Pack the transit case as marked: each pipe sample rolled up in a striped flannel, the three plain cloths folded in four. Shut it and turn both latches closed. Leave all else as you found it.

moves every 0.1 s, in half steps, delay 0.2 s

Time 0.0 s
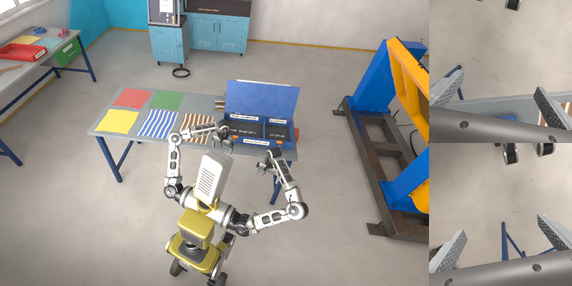C547 R578777443500600500411500546110e598747378 L517787503500600500412500547110e448745487

hold
R499486517504498498500 L492482509504498498500
R499462544511492496500 L482452524510492498500
R498448561512488495500 L476432535512488495500
R498446564512490495500 L475430536514488493500
R500444565515490494500e467474543 L475432536515490494500e492480478
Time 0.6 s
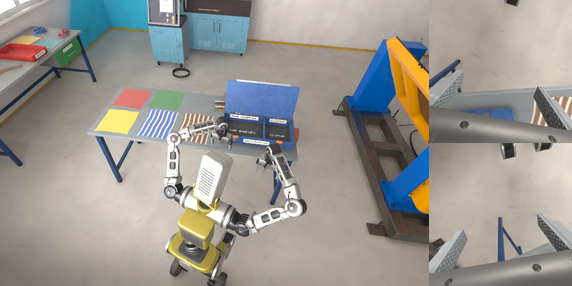C547 R578770451502600506409499542110e595743384 L514778507502600506409500542110e446743485

R498444564515488494500e465476541 L475430536514490496500
R498444564515488494500e467480545 L475428536514488496500
R499446567515490494500e467484548 L476430537515488494500
R498446564515490494500e463486550 L475432536515490494500
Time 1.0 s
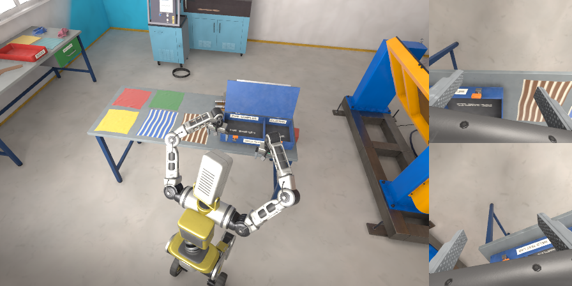C547 R578758466505598517406499534110e588738394 L508762516505598517406499534110e445739481

R498446564515490494500 L475430536515490494500
R500444565515490494500 L475430536514488496500
R500444565515488494500 L476430537514488496500
R498460546512492495500 L482450527511492496500
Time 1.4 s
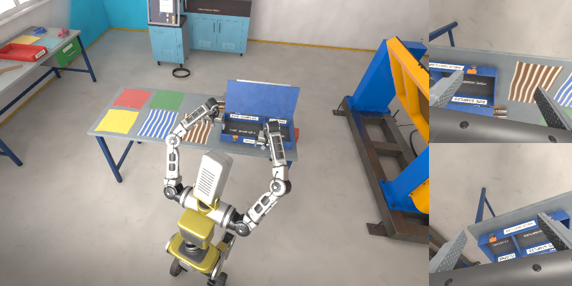C547 R578745480507596528404499526110e578736407 L502747524508596528404500526110e448736477

R499482520 L491480511506496500500
L499496502
hold
R500500500500500500500
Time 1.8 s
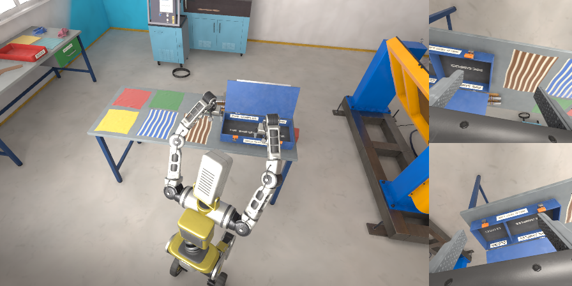C547 R577740486508594533403500523110e573736413 L500740527507594533403500522110e452735476

R500500500 B500500502
B501500508
B502500516
B504500524
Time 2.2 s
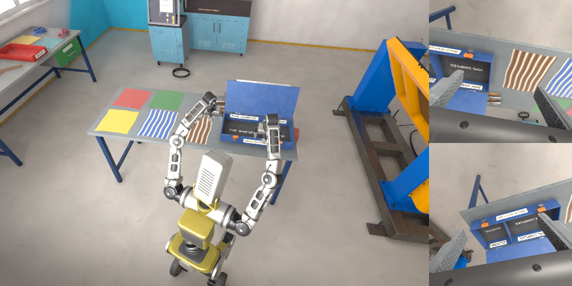C547 R577740487507594534402500522110e573736414 L499740527507594533402500521110e452735476

L499500502 B505500532
R499500502 L499500502 B505500539
B506500546
L498500499 B507501552
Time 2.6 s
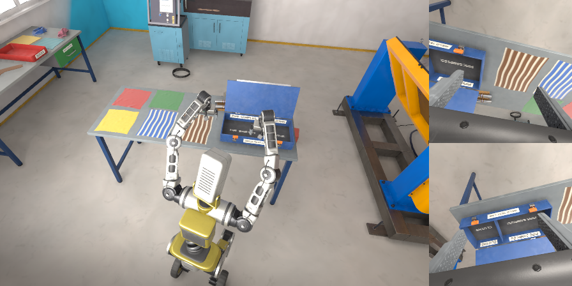C547 R569740497504594534401500512110e571736424 L487740530504594534401500512110e445735474

B508501558
R497500500 L497500500 B509500564
B509500568
B510501572
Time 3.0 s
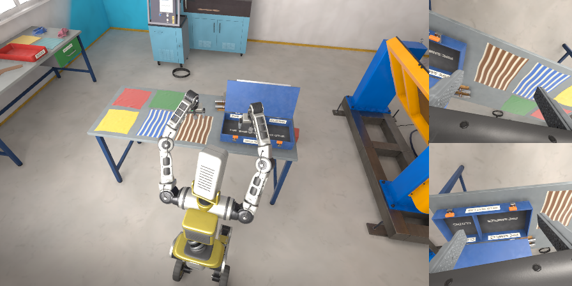C547 R551740513498594534400500495110e567736442 L465740530498594534400500494110e433735468

B510501576
R499500502 B510501578
B511501580
B511501581
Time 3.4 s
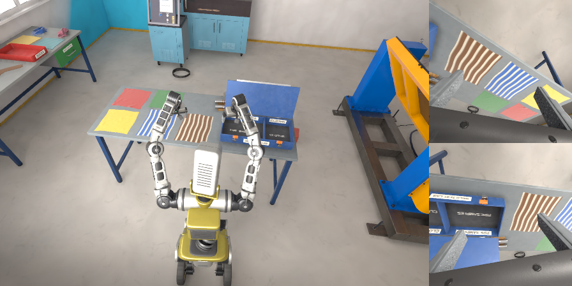C547 R524740528490594533404500472110e556736463 L436740525490594532404500472110e420735457

B511501581
B511501581
B511500579
B510500577
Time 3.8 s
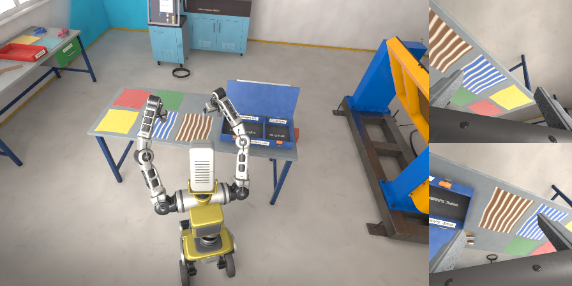C547 R492740537482594529414500449110e539736482 L408740513482594529414500449110e409735443

B510501574
B510501571
B509501566
B508500561
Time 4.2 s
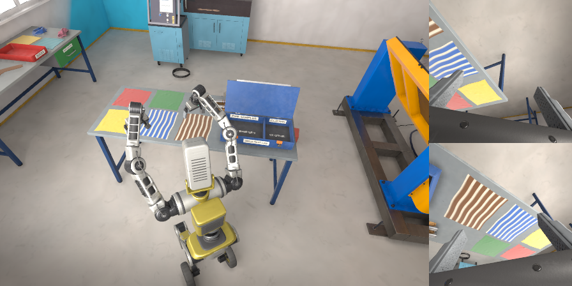C547 R461740539476594524428500430110e520736495 L385740496476594524428500430110e402735428

B507500556
R502500501 B507500550
B506501543
L502500501 B505500535
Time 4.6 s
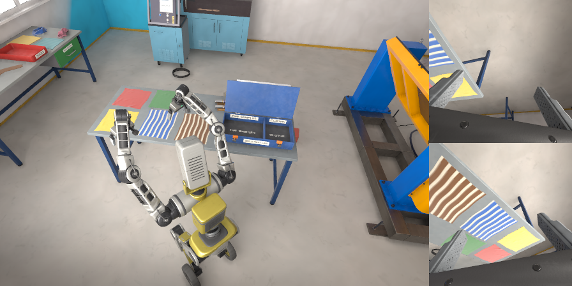C547 R438740535472594520442500419110e504736503 L371740479472594520442500419110e400735415

B504500528
R503500500 B503500521
B501500513
R502498501 L500500503 B501500505
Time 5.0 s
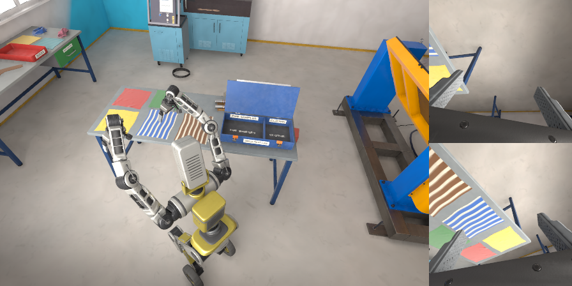C547 R427740531471594517449500414110e495736505 L365740470471594517449500414110e399735409

B504500499
B511500495
B520500492
R499502502 L497502500 B529500489
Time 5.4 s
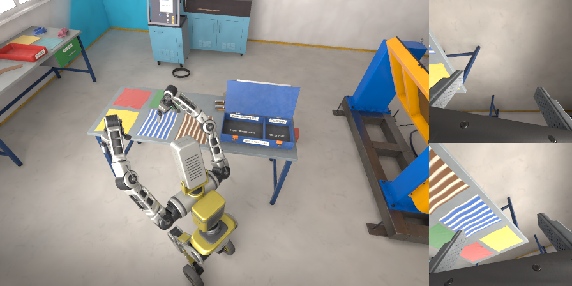C547 R425740533470594517449500414110e493736507 L363740471471594517450500414110e398735411

B536500486
B543499483
B549499480
B554499478
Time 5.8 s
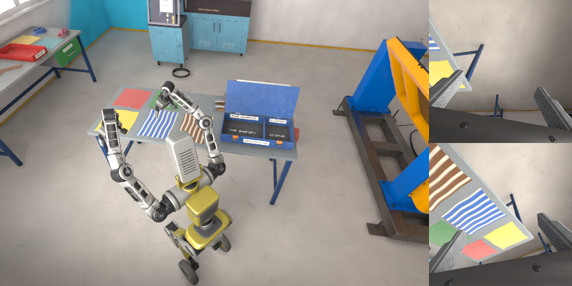C547 R420740546471594519446500416110e486736518 L355740487471594518446500416110e387735425

L500500503 B559499477
B563498476
B566498474
R502502501 B568498473
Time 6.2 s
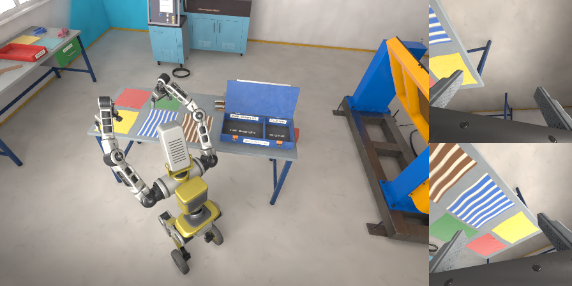C547 R411740570472594521440500420110e476736536 L342740516473594520440500420110e370735451

B569499473
B568498473
B567498473
B566498474
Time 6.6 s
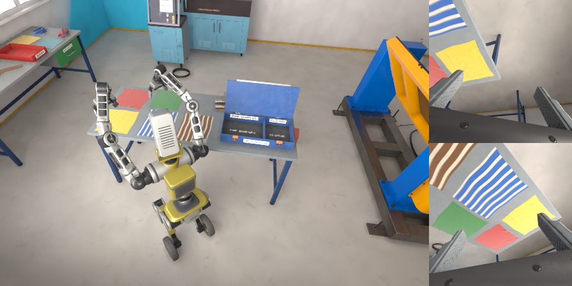C547 R403740598474594523433500425110e465736559 L330740550475594522434500425110e352735483

B563499475
B559499476
B554499478
B549499481
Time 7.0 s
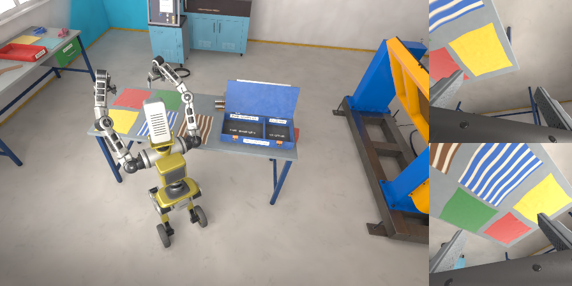C547 R398740624476594525428500431110e457736581 L321740582476594524428500431110e338735514

B543499483
R498498499 L500500497 B535499486
B528500489
B520500492
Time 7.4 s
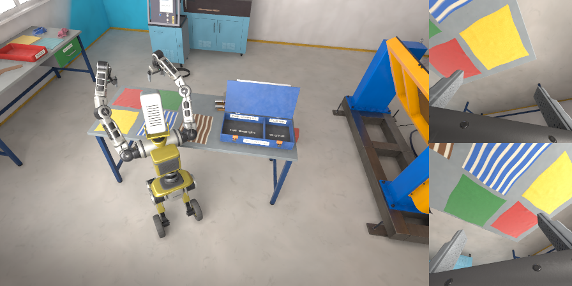C547 R396740643478594526424500435110e452736596 L317740605478594525424500435110e330735536

B512500495
hold
hold
hold
